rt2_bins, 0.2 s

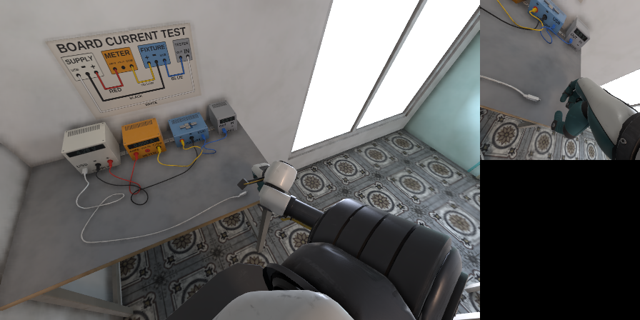R 337 -382 45, 0 0 -100, 91 -42 0, 11, tips 17 29 106, 17 65 107, 7 43 74, -10 40 66, -21 39 60. Base. Head -40 49. Camera 52 -54 685, 50 -42 -75, -64 -77 0

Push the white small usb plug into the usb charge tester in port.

0 127 126 124 128 128 128 227 128 128 128 128 128 128 128 128 128 128 128 128 128 128 128 128 128 128 128 128
